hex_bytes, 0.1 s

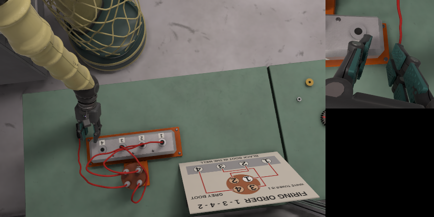R -279 1063 91, -10 76 -64, -98 2 18, 37. Camera 1175, 0 98 18, 100 0 0

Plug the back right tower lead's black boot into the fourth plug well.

7E98718228417397A9A8F
